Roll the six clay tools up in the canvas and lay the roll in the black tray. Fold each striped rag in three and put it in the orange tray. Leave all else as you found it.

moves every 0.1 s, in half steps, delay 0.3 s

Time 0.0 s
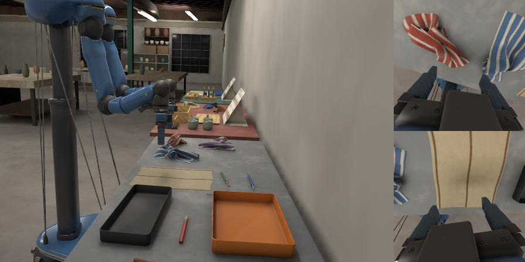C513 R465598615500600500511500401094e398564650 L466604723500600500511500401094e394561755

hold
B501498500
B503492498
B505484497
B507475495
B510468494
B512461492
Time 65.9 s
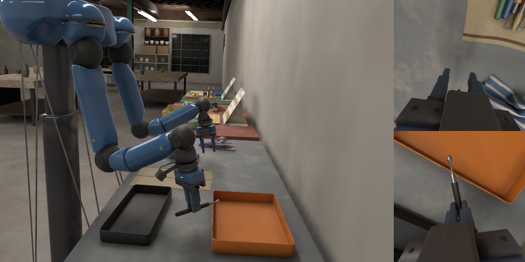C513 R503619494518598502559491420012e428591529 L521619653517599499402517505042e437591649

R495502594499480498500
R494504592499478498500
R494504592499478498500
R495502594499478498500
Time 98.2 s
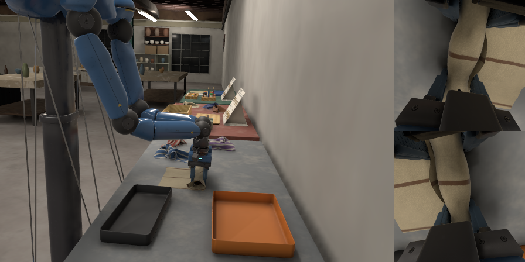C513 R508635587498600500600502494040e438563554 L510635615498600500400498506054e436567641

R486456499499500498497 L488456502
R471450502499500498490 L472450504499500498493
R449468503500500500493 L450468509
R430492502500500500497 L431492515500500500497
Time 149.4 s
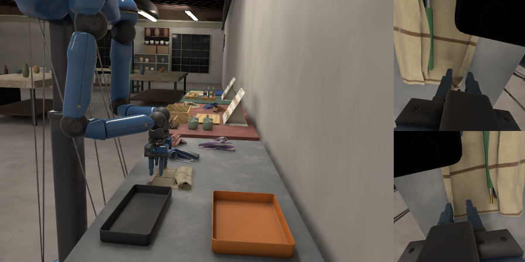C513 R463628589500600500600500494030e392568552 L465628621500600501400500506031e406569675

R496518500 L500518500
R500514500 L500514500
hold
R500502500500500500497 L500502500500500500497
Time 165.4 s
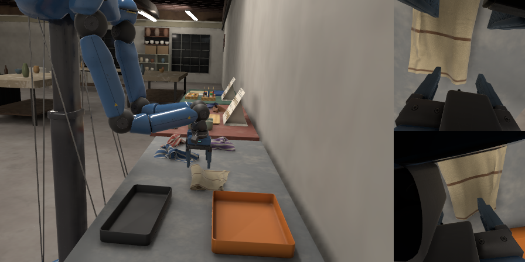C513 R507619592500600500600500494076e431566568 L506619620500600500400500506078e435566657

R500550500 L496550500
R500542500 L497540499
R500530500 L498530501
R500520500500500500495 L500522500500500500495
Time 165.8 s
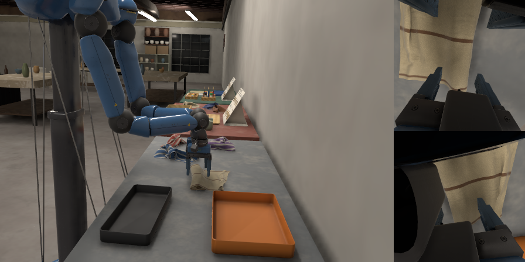C513 R507629592500600500600500494076e431566568 L506629620500600500400500506073e435566657

R500510500 L502510499
R502504499 L504502500500500500495
L504500500
R502500499500500500495 L506500499500500500495
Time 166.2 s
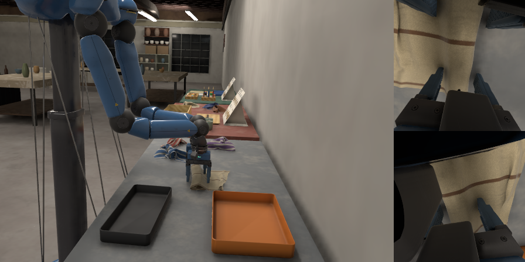C513 R508635592500600500600500494076e432566568 L506635620500600500400500506068e435566657

R503498501500500500495 L506498499
R503498501500500500495 L505498502500500500495
R503500501500500500495 L505500502
R502500499500500500495 L506500499500500500495
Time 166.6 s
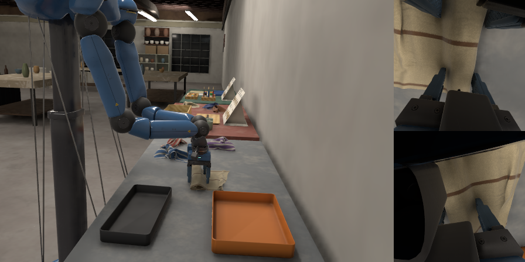C513 R508635591500600500600500494066e432566568 L507635619500600500400500506058e437566656

R502500499500500500495 L506500499
R503500501500500500495 L506500499500500500495
R503498501500500500495 L506500499
R503498501500500500495 L505500502500500500495
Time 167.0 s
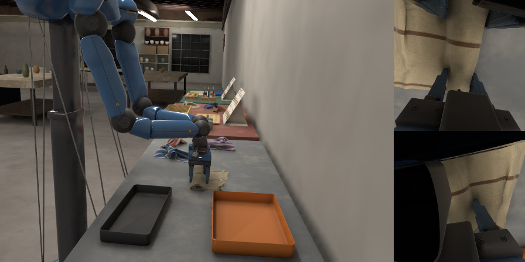C513 R509635591500600500600500494056e433565568 L508635619500600500400500506048e438565656

R504500500500500500495 L505500502
R504500500499500498495 L504500500500500500495
R502500499500500500495
R500500500500500500495 L500500500500500500497
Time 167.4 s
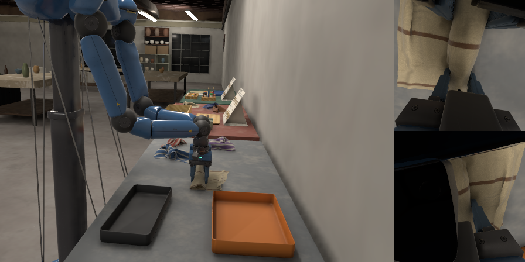C513 R509635592500600500600500494046e433565568 L510635619500600500400500506038e439565655

R500500500500500500495
R498500501500500500495
R497500499500500500495
hold
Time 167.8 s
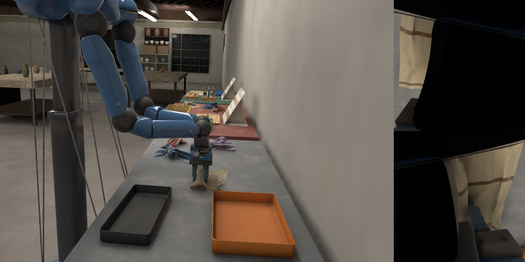C513 R510635591500600500600500494037e434565568 L510635619500600500400500505032e440565655

R500502500500500500497
L500500500500500500503
hold
R500502500500500500496
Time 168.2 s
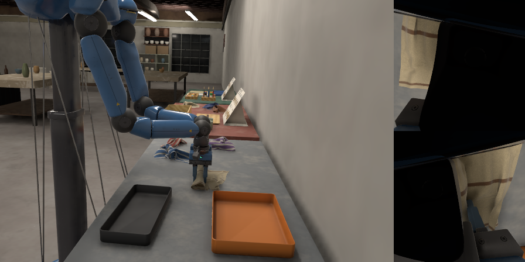C513 R509635591500600500600500494033e434565568 L510635619500600500400500505032e440565655

R500502500500502500508
R500502500500502500500 L500502500500500500497
hold
R499502498500500500490
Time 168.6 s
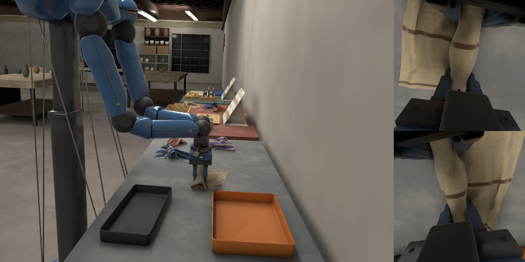C513 R510635592500600500600500495032e434565568 L510635619500600500400500505035e440565655

hold
hold
hold
R502502499500500500505
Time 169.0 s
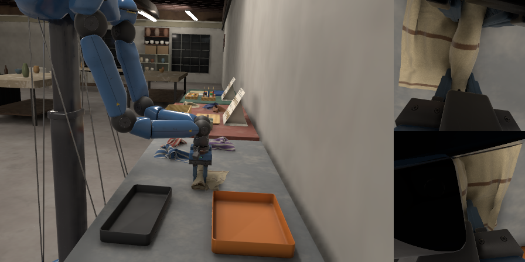C513 R509635591500600500600500495032e433565568 L510635619500600500400500505032e440565655

R499506498498502501510 L500500500500502500497
hold
hold
hold
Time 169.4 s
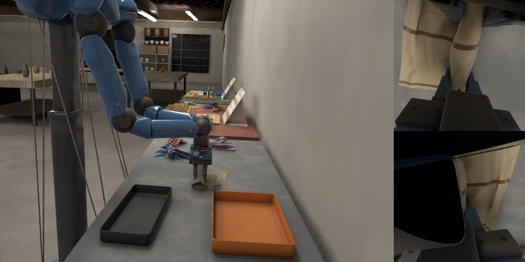C513 R509634592500600501600500495028e434565568 L510635619500600500400500506032e440565655

R501496502500500500493
R501494502
hold
R500498500500500500504
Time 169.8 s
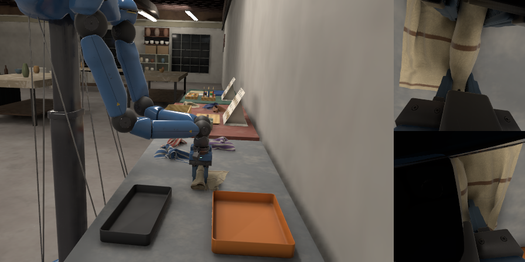C513 R509635591500600500600500494038e434565568 L511635619500600500400500506029e440565655

R500498500500500500504
hold
hold
hold
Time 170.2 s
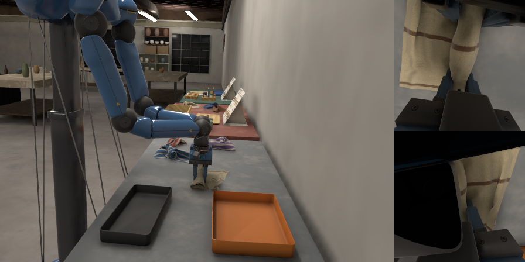C513 R510634592500600500600500495032e434565568 L510635619500600500400500506029e440565655

R499498498499500494500 L500496500499500494494
R499498498500500488500 L500494500499500489500
R497494499499500482500 L500492500499500482500
R497492499498502476500 L499490498498500476500
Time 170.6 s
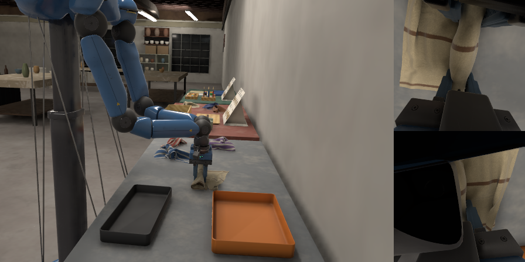C513 R510634592500600500600500495029e434565568 L511635619500600500400500506030e440565655

R497494499499502473500 L497490499499500473500
R497492499498500471500 L497490499499500473500
R497492499498500471500 L499490498498500471500
R497492499498500471500 L500490500498500471500
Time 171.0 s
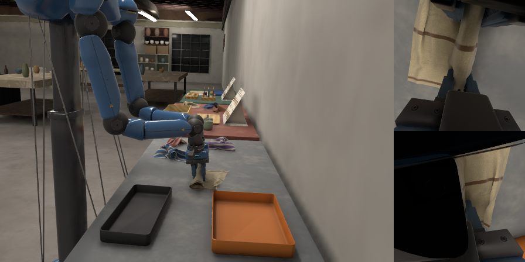C513 R509633591515599499599485494028e426567567 L511633619516599499401516506026e433567658

R497492499498500471500 L500492500498500471500
R499492498498500471510 L497494499498500471500
R500494500498500471500 L497494499498500471500
R498494501498500471500 L498492501498500471500
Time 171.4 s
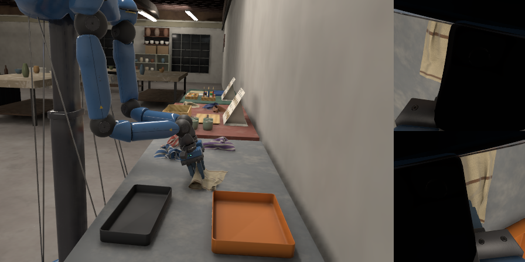C513 R509631591536593498593463494028e415569563 L510631619537593498407537506026e423569662

R497492499498500471500 L498494501498500471500
R497492499498500471494 L498494501498500471500
R498494501500500470500 L497494499498500471500
R498496501498500471500 L498494501499500473500
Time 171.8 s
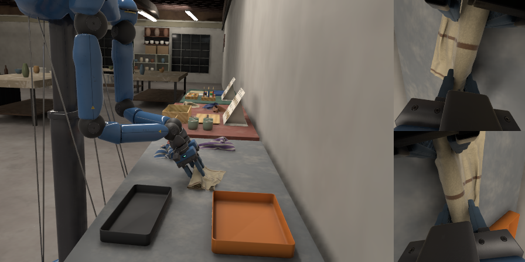C513 R508630591556583496583444495038e405569560 L510630619556583497417556505025e414569668

R497496499498500471500 L498494501499500473500
R499494498498500471494 L497494499498500471500
R497496499499500473500 L497494499498500471500
R498496501499500473500 L498494501498500471500
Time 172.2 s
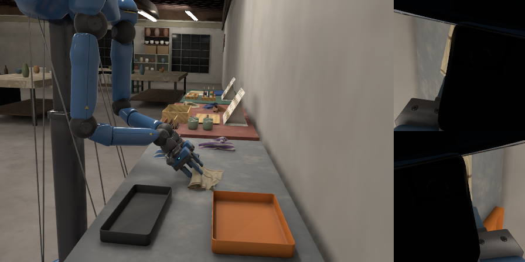C513 R508629591573569495568427496032e399569556 L510629619572569496431573504025e409569672

R497496499497500479500 L498496501499502478500
R499498498499500489500
L500498500
hold
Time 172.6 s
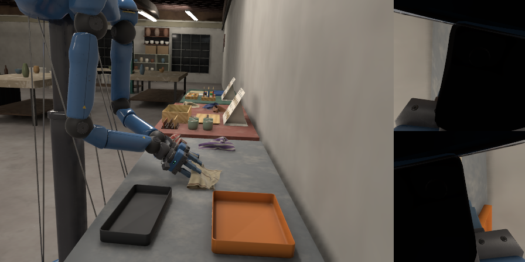C513 R508628591585552495552415497027e396568553 L509628619585552495448585503025e407569675

R500500500 L500500500
hold
hold
hold
hold
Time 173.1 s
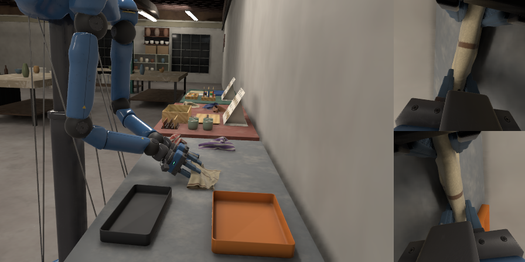C513 R508628591586550495550413497027e396568552 L509628619586550495450587503025e406569676

L500498500500500500494
R498500501500500500519
R498498501
R500496500
L498500501500500500504
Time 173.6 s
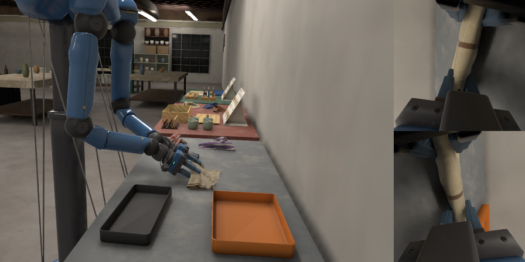C513 R508628591586550494550413497027e396568552 L509628619586550495450587503025e407569676

R498498501
R494494501
R487490501501498502500
R476484502
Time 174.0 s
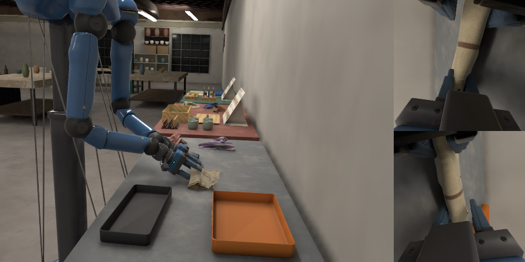C513 R507627591586550494550413497046e395568552 L509628619586550495450587503024e406569676

R469482501501500502500
R467480502
R469480501499500503500
R473482501499500503500
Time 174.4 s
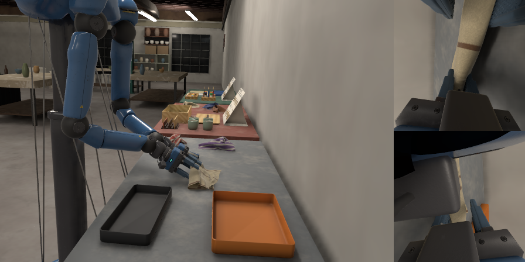C513 R503625591586551495551414497046e393568550 L509628619586550495450586504024e406569676

R478486501
R483490502501500502500
R488492500
R493496499
